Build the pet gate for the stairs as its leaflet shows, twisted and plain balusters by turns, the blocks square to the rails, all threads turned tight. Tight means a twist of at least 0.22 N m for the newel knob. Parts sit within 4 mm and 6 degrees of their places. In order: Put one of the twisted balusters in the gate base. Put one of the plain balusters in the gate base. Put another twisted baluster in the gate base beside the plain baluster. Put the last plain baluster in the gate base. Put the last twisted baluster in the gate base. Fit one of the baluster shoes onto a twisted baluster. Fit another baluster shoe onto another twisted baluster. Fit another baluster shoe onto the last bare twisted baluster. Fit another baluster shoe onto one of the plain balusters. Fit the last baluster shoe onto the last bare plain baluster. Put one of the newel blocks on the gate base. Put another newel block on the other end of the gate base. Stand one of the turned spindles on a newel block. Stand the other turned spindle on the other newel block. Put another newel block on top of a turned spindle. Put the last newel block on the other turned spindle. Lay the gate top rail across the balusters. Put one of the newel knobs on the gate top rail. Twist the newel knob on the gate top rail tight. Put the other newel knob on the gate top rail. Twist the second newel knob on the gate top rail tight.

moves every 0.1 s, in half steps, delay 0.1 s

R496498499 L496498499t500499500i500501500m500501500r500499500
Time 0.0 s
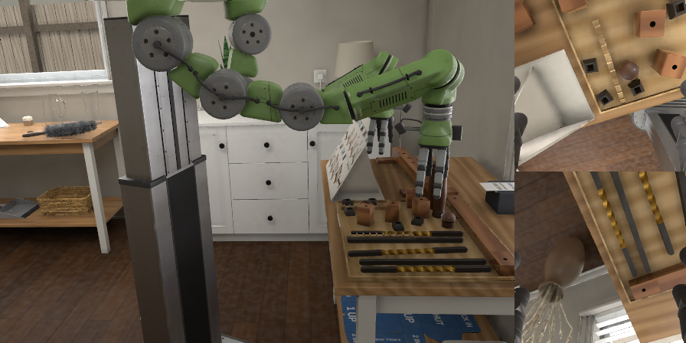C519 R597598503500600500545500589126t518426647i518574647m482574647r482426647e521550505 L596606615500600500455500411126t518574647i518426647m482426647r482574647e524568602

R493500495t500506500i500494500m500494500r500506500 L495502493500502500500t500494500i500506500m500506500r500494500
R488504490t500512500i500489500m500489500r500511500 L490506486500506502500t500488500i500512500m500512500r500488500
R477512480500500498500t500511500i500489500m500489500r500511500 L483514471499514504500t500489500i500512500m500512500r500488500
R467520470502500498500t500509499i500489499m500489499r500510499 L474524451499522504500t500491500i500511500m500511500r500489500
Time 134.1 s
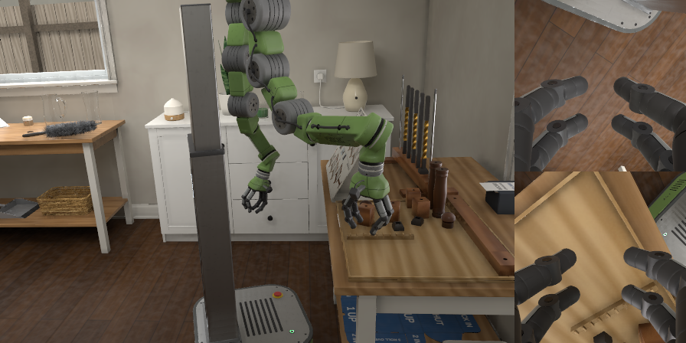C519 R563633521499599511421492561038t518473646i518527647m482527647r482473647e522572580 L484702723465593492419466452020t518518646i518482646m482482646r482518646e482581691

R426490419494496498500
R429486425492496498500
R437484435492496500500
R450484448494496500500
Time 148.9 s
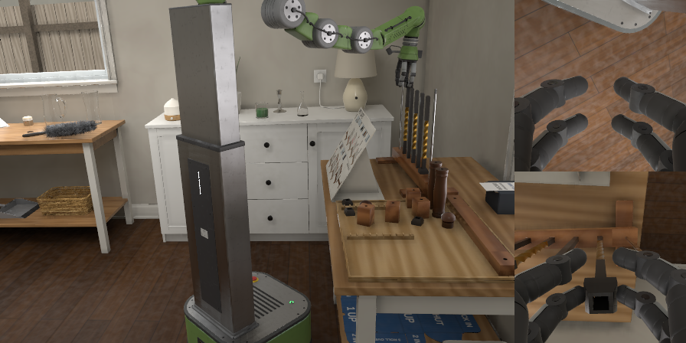C519 R647573728488599501503499600021t518482647i518518646m482520647r482480647e589526688 L441702740474593476454466418020t518518646i518482646m482482646r482518646e457581711

R496522500499500493500
R496530500498500486500
R494534499500500475500m500473488
R491532500499500468500r500527489
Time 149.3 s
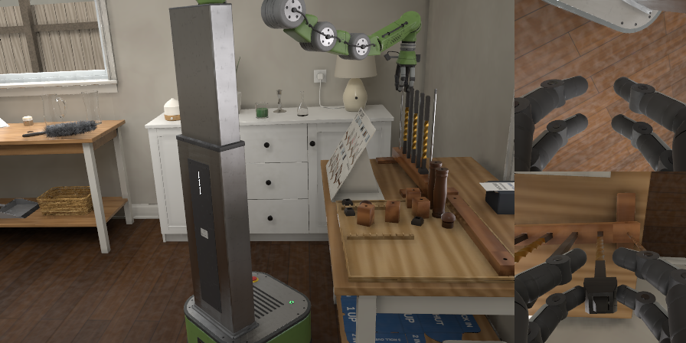C519 R647579728496600500503500600021t518482647i518518646m482520647r482480647e586532688 L442702740474593476454466418020t518518646i518482646m482482646r482518646e457581711

R489530499499500463500m500472488
R491530500499500463500r500527488
R493532496499500463500
R495534497498500461500
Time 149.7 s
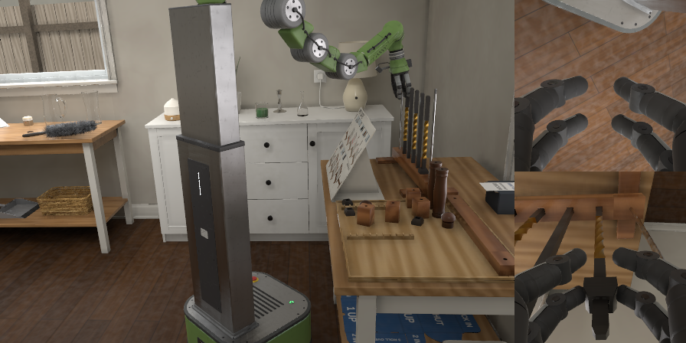C519 R646586728522598500503499600021t518482647i518518646m482520647r482480647e575549686 L441702740474593476454466418020t518518646i518482646m482482646r482518646e457580711

R496540498498500465500r500528488
R496548500500500470500m500471488
R496560500500500479500m500471487
R496574498499500488500
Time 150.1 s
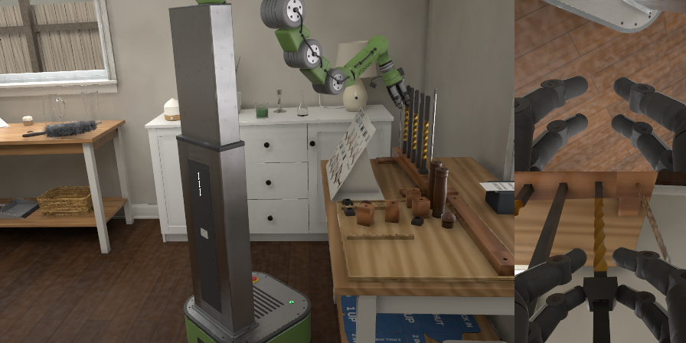C519 R646595728544590499503499600021t518482647i518518646m482520647r482480647e563561682 L441702740474593476454466418020t518518646i518482646m482482646r482518646e457581711

R498584499501500498500
R498592499502500505500
R499594497500500509500r500529487
R499596497500498509500m500470487
